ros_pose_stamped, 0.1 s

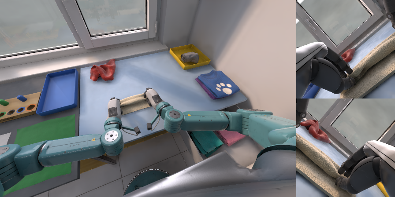R 524 -135 735, 60 9 -80, 80 4 60, 9, tips 15 33 124, 21 55 126, 4 59 125. L 524 18 735, 59 -8 -80, -80 4 -59, 7, tips 15 -36 124, 21 -58 126, 4 -57 125. Base. Head -20 54. Camera 202 -25 1204, 55 -20 -81, -34 -94 0
right_pose: {position: {x: 0.5238, y: -0.1349, z: 0.7353}, orientation: {x: 0.648, y: 0.692, z: 0.248, w: 0.198}}
right_gripper: {position: 0.0091}
right_thumb: {thumb_x: 0.0150, thumb_y: 0.0329, thumb_z: 0.1237}
right_index: {index_x: 0.0210, index_y: 0.0554, index_z: 0.1262}
right_middle: {middle_x: 0.0039, middle_y: 0.0587, middle_z: 0.1253}
left_pose: {position: {x: 0.5243, y: 0.0182, z: 0.7354}, orientation: {x: -0.647, y: 0.695, z: -0.243, w: 0.198}}
left_gripper: {position: 0.0067}
left_thumb: {thumb_x: 0.0154, thumb_y: -0.0357, thumb_z: 0.1238}
left_index: {index_x: 0.0211, index_y: -0.0575, index_z: 0.1257}
left_middle: {middle_x: 0.0040, middle_y: -0.0573, middle_z: 0.1249}
base: {forward: 0.0000, left: 0.0000, turn_left: 0.000}
head: {pan: -0.351, tilt: 0.951}

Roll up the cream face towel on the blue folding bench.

right_pose: {position: {x: 0.5196, y: -0.1353, z: 0.7348}, orientation: {x: 0.662, y: 0.705, z: 0.202, w: 0.156}}
right_gripper: {position: 0.0278}
right_thumb: {thumb_x: 0.0148, thumb_y: 0.0265, thumb_z: 0.1247}
right_index: {index_x: 0.0210, index_y: 0.0701, index_z: 0.1245}
right_middle: {middle_x: 0.0039, middle_y: 0.0691, middle_z: 0.1248}
left_pose: {position: {x: 0.5206, y: 0.0191, z: 0.7348}, orientation: {x: -0.660, y: 0.707, z: -0.198, w: 0.157}}
left_gripper: {position: 0.0272}
left_thumb: {thumb_x: 0.0153, thumb_y: -0.0267, thumb_z: 0.1240}
left_index: {index_x: 0.0211, index_y: -0.0701, index_z: 0.1248}
left_middle: {middle_x: 0.0040, middle_y: -0.0676, middle_z: 0.1249}
